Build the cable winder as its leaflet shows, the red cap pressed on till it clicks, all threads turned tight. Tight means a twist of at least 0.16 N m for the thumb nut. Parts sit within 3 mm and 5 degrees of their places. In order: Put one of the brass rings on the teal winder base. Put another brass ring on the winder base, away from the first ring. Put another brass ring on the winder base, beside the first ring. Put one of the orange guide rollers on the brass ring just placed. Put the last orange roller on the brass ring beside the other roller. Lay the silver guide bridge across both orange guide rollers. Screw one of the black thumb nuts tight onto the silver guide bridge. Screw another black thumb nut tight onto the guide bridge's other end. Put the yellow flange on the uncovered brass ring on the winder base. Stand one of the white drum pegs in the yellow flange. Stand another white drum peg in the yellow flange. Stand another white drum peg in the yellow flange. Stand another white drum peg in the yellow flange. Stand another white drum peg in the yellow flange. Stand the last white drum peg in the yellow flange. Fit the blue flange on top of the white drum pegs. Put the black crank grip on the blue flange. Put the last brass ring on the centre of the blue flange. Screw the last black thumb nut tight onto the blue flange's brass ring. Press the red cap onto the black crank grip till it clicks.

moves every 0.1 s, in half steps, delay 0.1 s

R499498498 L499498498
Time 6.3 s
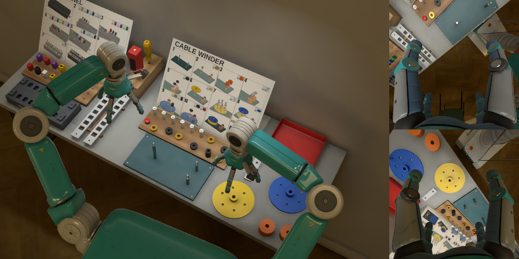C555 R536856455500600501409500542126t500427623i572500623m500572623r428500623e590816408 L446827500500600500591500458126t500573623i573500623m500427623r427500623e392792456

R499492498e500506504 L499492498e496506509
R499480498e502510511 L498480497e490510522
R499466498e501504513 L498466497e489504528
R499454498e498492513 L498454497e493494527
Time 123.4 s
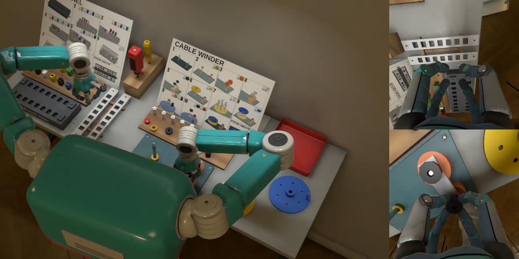C555 R498900479500600500452500412024t500482623i519500622m500519622r481500622e567833458 L410873544500600500516500401028t500521623i521500623m500479623r479500623e343806520

R499498498499616498500
R499496498499616498500
R497496499500616500500
R499496498500616500500
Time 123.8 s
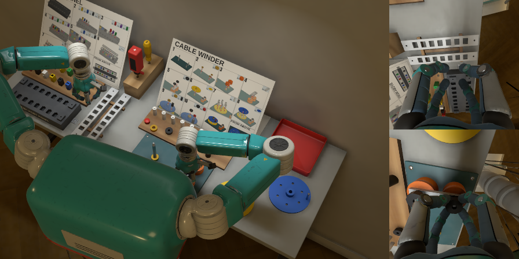C555 R498900479500600500402500480024t500482623i519500622m500519622r481500622e567838457 L410873544500600500516500401028t500521623i521500623m500479623r479500623e343806520

R499496498500616500500
R498498501499616498500t500507497i491500496m500491496r509500496
R498496501499616498500e498520496
R500496500502616499500m500490496
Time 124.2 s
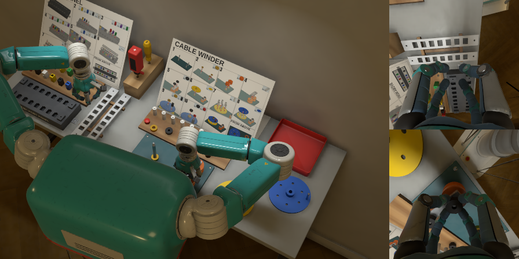C555 R498900478500600499422500563024t500482623i519500622m500519622r481500622e567843455 L410873544500600500516500401028t500521623i521500623m500479623r479500623e343806520

R500496500502616499500t500509496i489500495m500489495r511500495
R500496500500616500500m501488495
R500498500500618500500
R500496500501618497500
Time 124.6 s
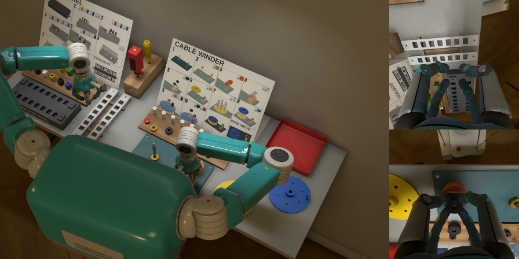C555 R498900478499600500497500600023t500482623i519500622m500519622r481500622e567849453 L410873544500600500516500401028t500521623i521500623m500479623r479500623e343806520

R500496500501618497500
R500498500500616500500e495526491
R502496499500616500500t500507497i492500496m500491496r509500496
R502496499499616498500t500502499i497500499m500497499r503500499
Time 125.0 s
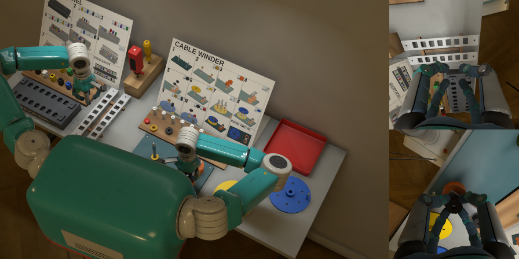C555 R498900479499600500575501566023t500482623i518500622m500519622r481500622e565855451 L410873544500600500516500401028t500521623i521500623m500479623r479500623e343806520

R502498499501608497500t500499500i501500500m500501500r499500500
R501498497502568499500t500498500i502500500m500502500r498500500
Rt500497500i504500500m500504500r497500500
R499498498500504500500t500496500i504500500m500505500r496500500
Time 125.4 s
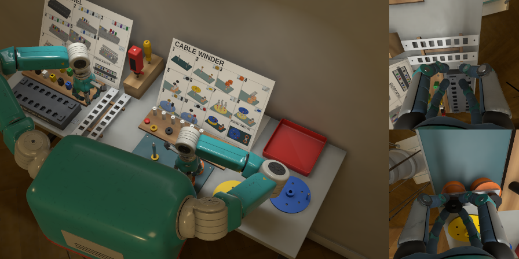C555 R498900479500600500600500508027t500479623i520500622m500520622r480500622e564860450 L410873544500600500516500401028t500521623i521500623m500479623r479500623e343806520

Rm500503500r497500500
Rt500497500m500502500r497500500
R499498498500472500500t500498500i502500501m500502501
R499498498500426500500i502500501r498500501
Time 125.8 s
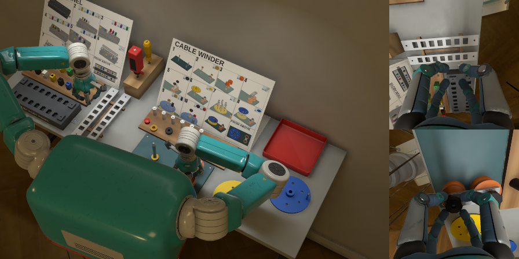C555 R498900479500600500599500510034t500476623i524500622m500524622r476500622e564859450 L410873544500600500516500401028t500521623i521500623m500479623r479500623e343806520

R500496500500396500500t500499500m500502501
R499496498500386500500
R499498498500384500500i501500500r499500500
R499498498499384503500
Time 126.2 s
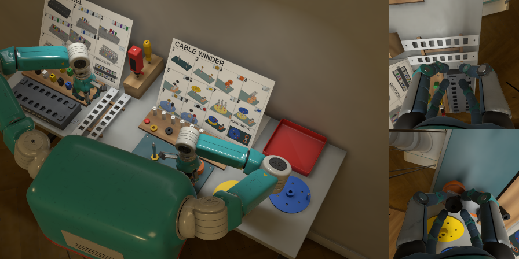C555 R498900479500600500565499576037t500474623i525500623m500525623r475500623e566853452 L410873544500600500516500401028t500521623i521500623m500479623r479500623e343806520

R500496500499382503500e508464510
R500496500500384500500
R499498498500384500500
R499498498500384500500
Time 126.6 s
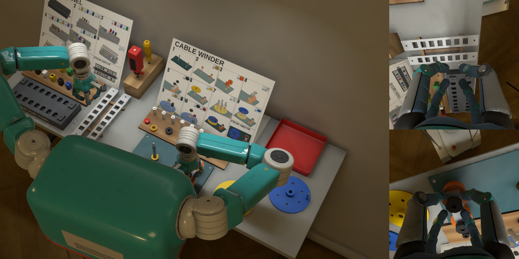C555 R498900479500600500482500598037t500474623i526500623m500525623r474500623e567846454 L410873544500600500516500401028t500521623i521500623m500479623r479500623e343806520

R499496498500384500500
R499496498498384501500
R499498498498384501500
R500498500501386502500
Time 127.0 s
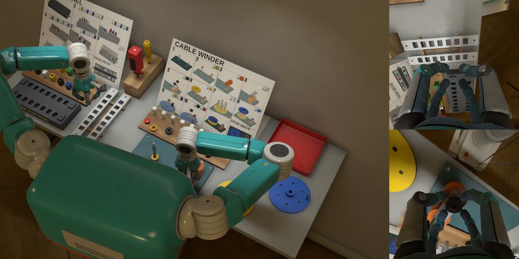C555 R498900479500600500413500550037t500474623i526500623m500525623r474500623e567841456 L410873544500600500516500401028t500521623i521500623m500479623r479500623e343806520

R500498500501382502500
R499498498500384500500
R499496498500384500500
R499496498500384500500
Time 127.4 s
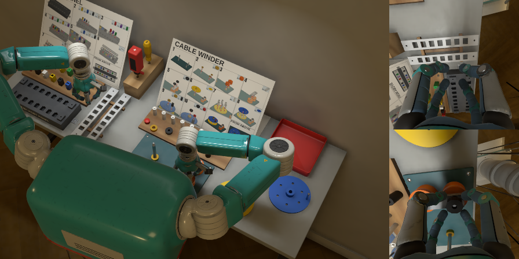C555 R498900479500600500406500466037t500474623i526500623m500525623r474500623e567836457 L410873544500600500516500401028t500521623i521500623m500479623r479500623e343806520

R499498498501384502500
R499498498501382502500
R499496498500382500500e495474507
R500496500500384500500
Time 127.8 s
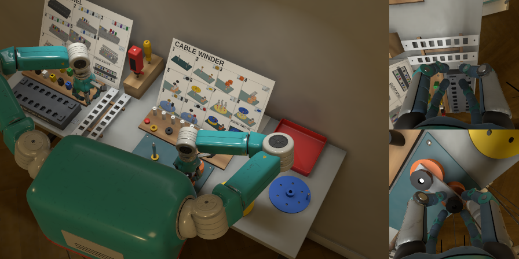C555 R498900479500600500467500406037t500474623i526500623m500525623r474500623e566831459 L410873544500600500516500401028t500521623i521500623m500479623r479500623e343806520

R500498500500384500500
R501498497500384500500
R499496498501384502500t500505500i495500500m500495500r505500500
R499498498501386502500
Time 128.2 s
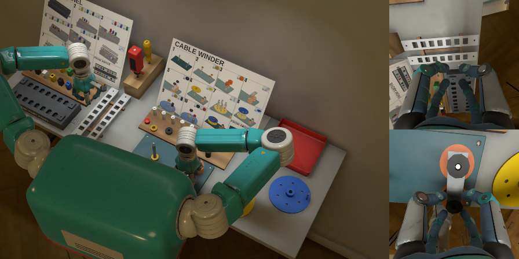C555 R498900479500600500551500414037t500474623i526500623m500525623r474500623e566827460 L410873544500600500516500401028t500521623i521500623m500479623r479500623e343805520

R499498498500410500500t500505500i495500500m500495500
R499498498500456500500t500505500i495500500m500495500r505500500
R500496500500488500500t500502499i497500499m500497499r503500499
Rt500505498i492500497m500491497r508500497
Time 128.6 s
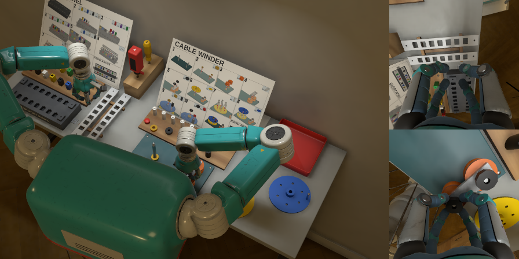C555 R498900479500600500587500451027t500480623i520500623m500521624r479500623e565825460 L410873544500600500516500401028t500521623i521500623m500479623r479500623e343805520

Rt500509496i487500494m500486494r513500494
R499498498500526500500t500511495i486500493m500485492r515500493
R499496498500568500500i486500493m500485492
R499496498500596500500
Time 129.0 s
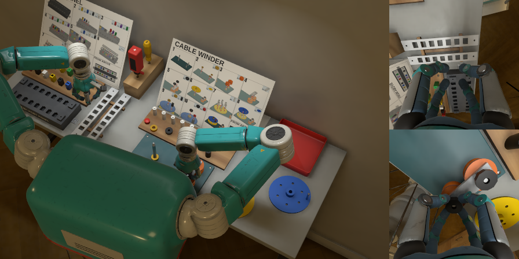C555 R498900479500600500579500439023t500482623i518500622m500518623r481500622e566826460 L410873544500600500516500401028t500521623i521500623m500479623r479500623e343805520

R499496498500604500500
R499496498500606500500m500486493
R499496498499608498500
R499496498499608498500
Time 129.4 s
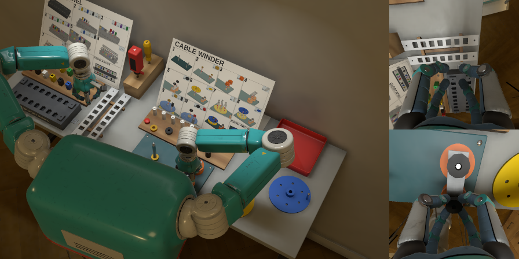C555 R498900478499600500513500401023t500482622i518500622m500518622r481500622e566830459 L410873544500600500516500401028t500521623i521500623m500479623r479500623e343805520

R499496498501608497500
R499496498502606499500e499512498
R500496500500608500500
R500496500500608500500
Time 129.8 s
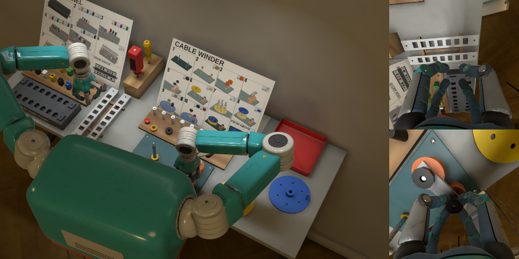C555 R498900478500600500438500422023t500482622i518500622m500518622r481500622e567834458 L410873544500600500516500401028t500521623i521500623m500479623r479500623e343806520

R500496500499608498500
R499496498499608498500
R500496500500606500500
R500496500502606499500
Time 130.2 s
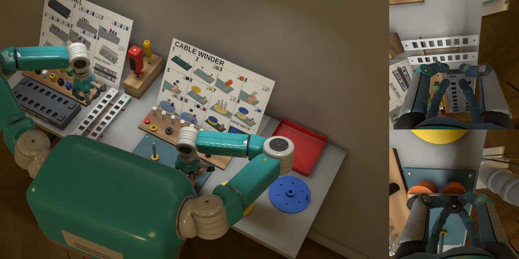C555 R498900478500600500400500491023t500482622i518500622m500518622r481500622e567838457 L410873544500600500516500401028t500521623i521500623m500479623r479500623e343806520

R500496500500608500500
R500496500500608500500
R500496500499608498500
R500496500499608498500
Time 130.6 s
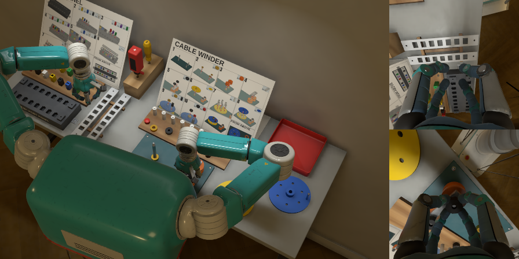C555 R498900479499600500425499566023t500482622i518500622m500518622r482500622e567843455 L410873544500600500516500401028t500521623i521500623m500479623r479500623e343806520

R500496500500608500500
R500496500502608499500e499518494
R499496498501606497500
R500496500499608498500
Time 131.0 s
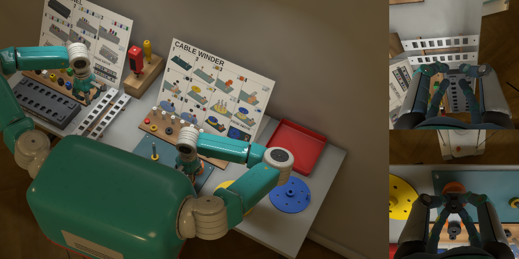C555 R498900479500600500496500600023t500482622i518500622m500518622r482500622e566848454 L410873544500600500516500401028t500521623i521500623m500479623r479500623e343806520

R500496500500608500500
R501494497502600499500
R501496497502582499500
R500496500500574500500
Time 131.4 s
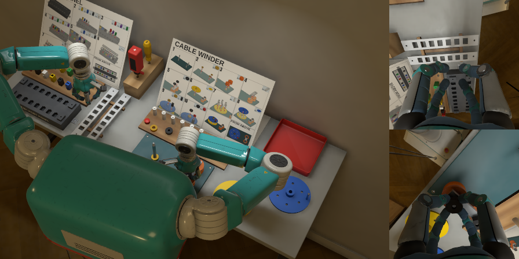C555 R498900479500600500566500576023t500482622i518500622m500518622r482500622e566854452 L410873544500600500516500401028t500521623i521500623m500479623r479500623e343806520

R500496500500570500500
R499496498500570500500
R499496498500570500500e495516496
R499496498499554498500t500510495i487499494m500487494r513499494
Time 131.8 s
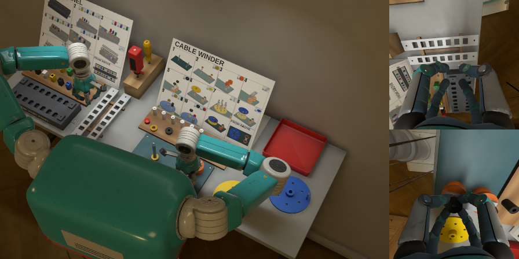C555 R498900479499600500595501533023t500482623i518500622m500518622r482500622e565858450 L410873544500600500516500401028t500521623i521500623m500479623r479500623e343806520

R499496498499528498500i487499494r513499494
R499498498500498500500i486499494r513499494
Ri485499493m500485493r514499493
Ri485499493r514499493
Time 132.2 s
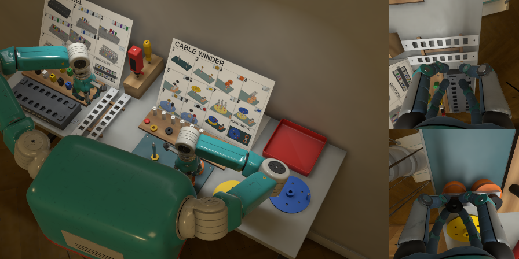C555 R498900478500600500598500521024t500482622i519500623m500519623r481500622e564858451 L410873544500600500516500401028t500521623i521500623m500479623r479500623e343806520

Ri485499493r513499493
Ri485499493r513499494
Rt500509496i487499494m500486494r512499495
R500496500t500504498i494499498m500494498r506499498
Rt500499500i501500500m500501500r499500500
R500494500t500498500i502500500m500502500r498500500
Rt500501500i499500500m500499500r501500500
R503482496500500500500t500500499i501500500m500501500r500500499
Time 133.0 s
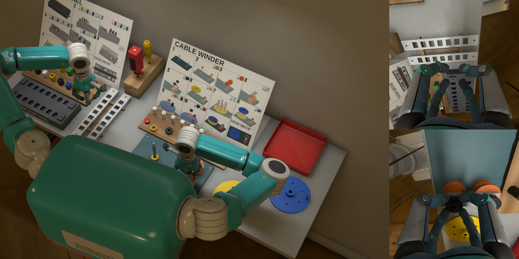C555 R498900479500600500598500520028t500479623i521500623m500521623r479500623e564858451 L410873544500600500516500401028t500521623i521500623m500479623r479500623e343806520

R509468495500494500500t500497500i503500500m500503500r497500500e512472505
R530470488500478500500t500494500i506500500m500505500r494500500e535448492
R555484476500458500500i505500500m500505500e555450463
R572498469500438500500
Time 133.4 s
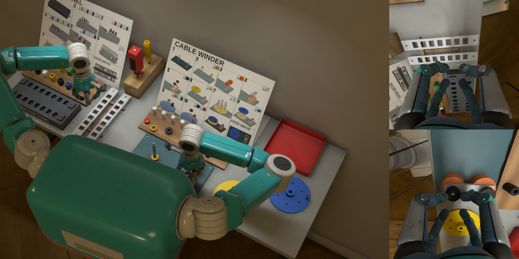C555 R505895476500600500593500536036t500475623i525500623m500525623r475500623e571849448 L410873544500600500516500401028t500521623i521500623m500479623r479500623e343806520

R577512466500424500500
R576518467500418500500
R576520467500416500500 L499498498
R577520466498416501500e543480412
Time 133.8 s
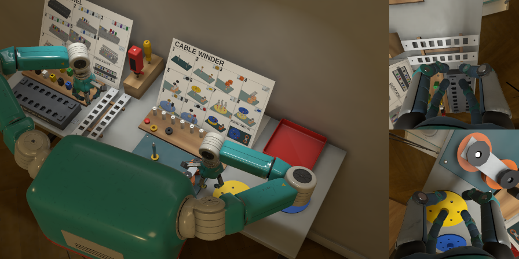C555 R522899469500600500557500582039t500473623i526500623m500526623r474500623e583843431 L410873544500600500516500401028t500521623i521500623m500479623r479500623e343806520

R580522467498420501500e536476412
R570524470500438500500
R554524477500462500500
R532516487500480500500
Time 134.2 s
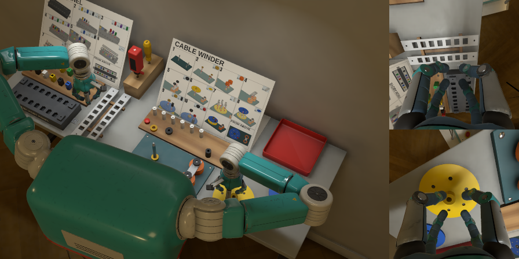C555 R537904463500600500515500599039t500473623i527500623m500526623r474500623e589839414 L410873544500600500516500401028t500521623i521500623m500479623r479500623e343806520

R511506496
hold
hold
R498514501
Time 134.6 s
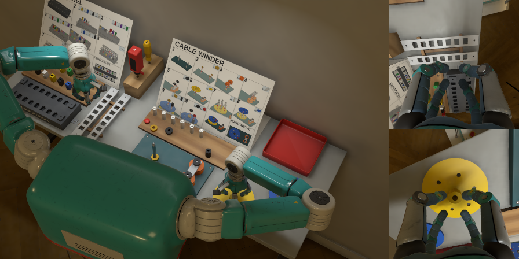C555 R538905463500600500511500599039t500473623i527500623m500526623r474500623e590838413 L410873544500600500516500401028t500521623i521500623m500479623r479500623e343806520

R498530505t500504500i496500500m500496500r504500500
R499536503t500505500i495500500m500495500
R498530501r504500500
R499516498t500505500i495500500m500495500r504500500
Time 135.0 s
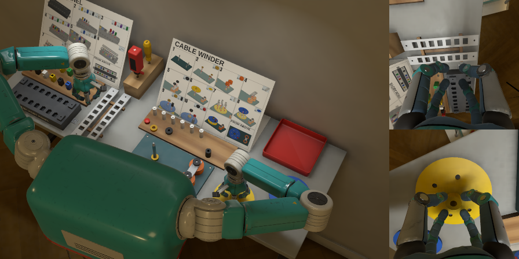C555 R538913464500600500511500599031t500478623i523500623m500523623r477500623e589843414 L410873544500600500516500401028t500521623i521500623m500479623r479500623e343806520

Rt500505500i495500500m500495500r504500500
Rr504500500
Rt500501499i498500499m500497499r502500499
Rt500504497i493500496m500492496r508500496
Rt500507496i490500495m500488494r511500495
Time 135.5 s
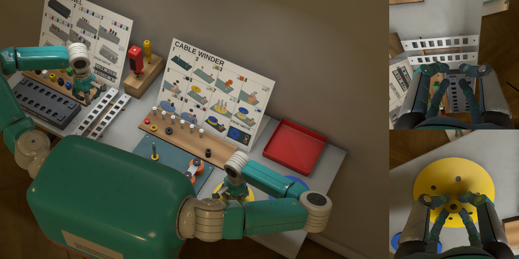C555 R538913464500600500511500599025t500481623i519500623m500520623r479500623e588843414 L410873544500600500516500401028t500521623i521500623m500479623r479500623e343806520

R500494500
R500474500t500507497i490500496m500489495r511500495
R500452500m500488495
R496432500t500507497r512500495
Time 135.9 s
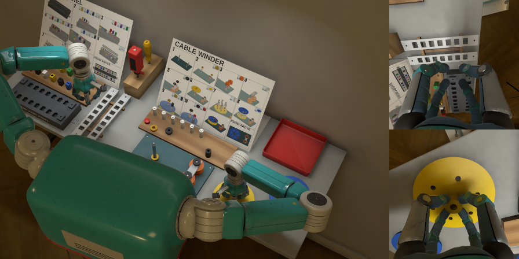C555 R538910464500600500511500599023t500482622i517500622m500518622r480500622e589841414 L410873544500600500516500401028t500521623i521500623m500479623r479500623e343806520

R489422504t500508496i489500495m500487494
R465432519t500510496i487500494m500486493r514500494
R441448537t500511495i486500492m500484491r516500492
R421462548i485500492m500483491r517500492
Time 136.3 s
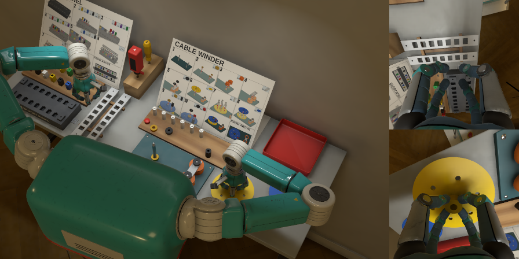C555 R533896467500600500511500599023t500482622i517500622m500518622r481500622e588837423 L410873544500600500516500401028t500521623i521500623m500479623r479500623e343806520

R414472552e456514606
R410476552e447510607
R412476551
R413476553
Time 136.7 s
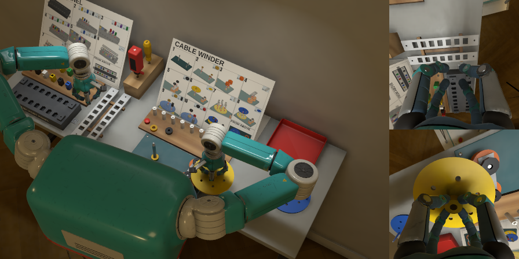C555 R514890478500600500511500599022t500482622i517500622m500518622r481500622e576840446 L410873544500600500516500401028t500521623i521500623m500479623r479500623e343806520

R413476553
R412476551
R412476551
R413476553
